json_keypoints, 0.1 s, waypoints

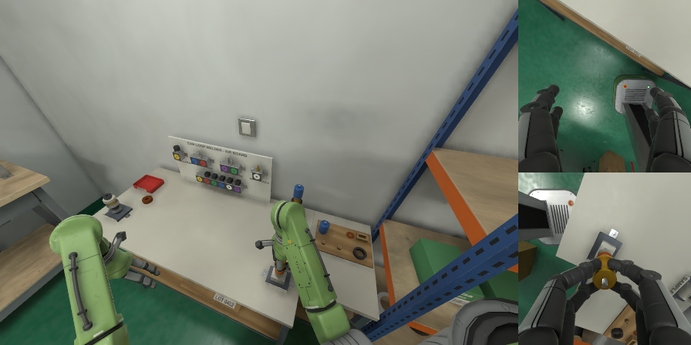R 422 -126 151, 0 0 -100, 100 2 0, 7, tips 19 -11 146, 18 12 146, -18 13 146, -18 -13 146. L 394 354 197, 0 0 -100, 0 -100 0, 126, tips 18 74 147, 18 -74 147, -18 -74 147, -18 74 147. Base. Camera 118 -10 806, 78 -9 -62, -12 -99 0
{"right": {"points": [422.1, -125.7, 271.4, 408.7, -126.0, 151.4, 435.8, -125.4, 151.5], "thumb": [19.0, -11.2, 146.0], "index": [18.4, 11.9, 145.7], "middle": [-18.4, 12.9, 146.0], "ring": [-18.4, -12.8, 146.1]}, "left": {"points": [394.0, 354.5, 317.2, 393.9, 281.4, 197.3, 393.9, 427.5, 197.2], "thumb": [18.4, 74.0, 146.6], "index": [18.4, -74.1, 146.5], "middle": [-18.4, -74.1, 146.5], "ring": [-18.4, 74.1, 146.5]}, "base": [0.0, 0.0, 0.000]}

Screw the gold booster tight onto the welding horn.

{"right": {"points": [422.5, -125.0, 271.1, 411.8, -118.0, 151.1, 432.6, -132.7, 151.1], "thumb": [19.1, -12.3, 146.0], "index": [18.4, 12.9, 145.7], "middle": [-18.4, 14.0, 146.0], "ring": [-18.4, -13.8, 146.2]}, "left": {"points": [393.8, 354.5, 317.2, 393.8, 281.5, 197.2, 393.8, 427.6, 197.2]}, "base": [0.4, -0.1, 0.001]}
